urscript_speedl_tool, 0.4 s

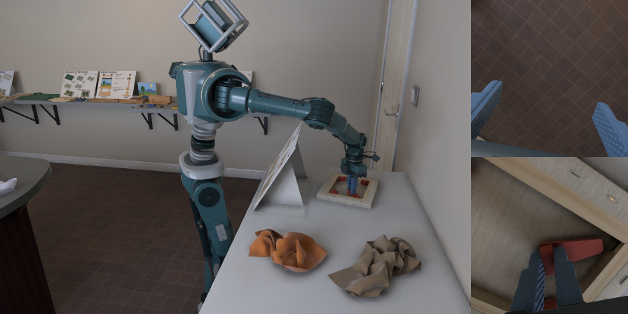R 447 625 1254, 0 100 -1, 27 -1 -96, 12. L -146 537 2104, -1 100 0, -26 0 97, 94. Base. Camera 649, -1 35 94, 100 3 0

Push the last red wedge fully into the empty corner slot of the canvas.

speedl(in_tool([-0.006, -0.001, 0.024, 0.00, 0.00, -0.03]), a=5) # right
rq_move(230) # right
speedl(in_tool([0.000, 0.000, 0.000, 0.00, 0.00, 0.00]), a=5) # left
rq_move(37) # left
set_base([0.000, 0.000, 0.000])
